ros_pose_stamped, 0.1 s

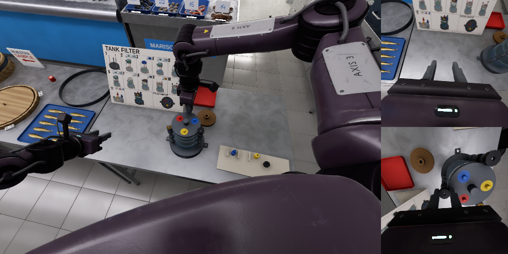R 520 -137 188, 0 0 -100, -86 51 0, 25. L 496 217 187, 63 -33 -70, -47 -88 1, 40. Base. Head -17 58. Camera 122 -19 712, 50 -15 -85, -29 -96 0
right_pose: {position: {x: 0.5200, y: -0.1373, z: 0.1883}, orientation: {x: 0.495, y: -0.869, z: 0.000, w: 0.001}}
right_gripper: {position: 0.0251}
left_pose: {position: {x: 0.4961, y: 0.2170, z: 0.1869}, orientation: {x: 0.896, y: -0.221, z: 0.373, w: 0.095}}
left_gripper: {position: 0.0401}
base: {forward: 0.0000, left: 0.0000, turn_left: 0.000}
head: {pan: -0.295, tilt: 1.018}

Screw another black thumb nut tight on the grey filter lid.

right_pose: {position: {x: 0.5201, y: -0.1369, z: 0.1886}, orientation: {x: 0.462, y: -0.887, z: 0.000, w: 0.002}}
right_gripper: {position: 0.0178}
left_pose: {position: {x: 0.4961, y: 0.2172, z: 0.1868}, orientation: {x: 0.896, y: -0.221, z: 0.373, w: 0.095}}
base: {forward: 0.0000, left: 0.0002, turn_left: 0.001}
